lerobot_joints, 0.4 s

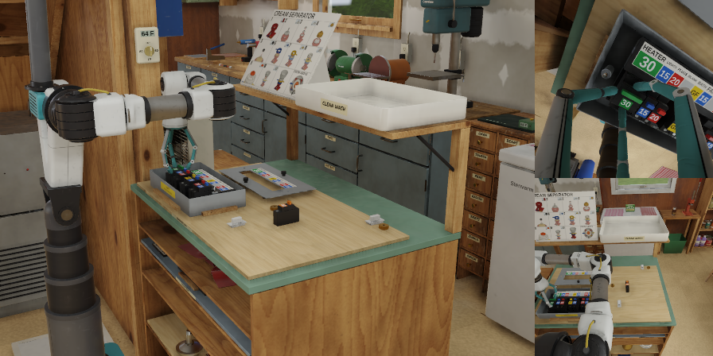R joints 93 3 -90 87 -90 91 -6, 421 166 949, -1 -1 -100, 0 -100 1, 37, tips 0 -19 197, 25 11 198, -27 12 198. Torso joints 348. Base. Camera -300 -1802 1558, 46 84 -30, 88 -48 -1
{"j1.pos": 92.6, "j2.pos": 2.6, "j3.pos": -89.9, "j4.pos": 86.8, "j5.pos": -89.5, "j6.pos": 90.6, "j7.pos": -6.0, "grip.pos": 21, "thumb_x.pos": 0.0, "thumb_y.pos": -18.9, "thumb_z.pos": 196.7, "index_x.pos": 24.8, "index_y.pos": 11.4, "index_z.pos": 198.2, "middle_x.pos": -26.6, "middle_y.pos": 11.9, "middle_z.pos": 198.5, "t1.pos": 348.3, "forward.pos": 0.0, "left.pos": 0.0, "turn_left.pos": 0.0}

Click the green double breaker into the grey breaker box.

{"j1.pos": 91.7, "j2.pos": 2.4, "j3.pos": -90.6, "j4.pos": 86.2, "j5.pos": -90.2, "j6.pos": 89.9, "j7.pos": -6.4, "grip.pos": 13, "thumb_x.pos": 0.0, "thumb_y.pos": -13.7, "thumb_z.pos": 195.2, "index_x.pos": 6.8, "index_y.pos": 3.7, "index_z.pos": 193.8, "middle_x.pos": -8.6, "middle_y.pos": 5.2, "middle_z.pos": 194.1, "t1.pos": 347.6, "forward.pos": -0.1, "left.pos": -0.1, "turn_left.pos": 0.0}
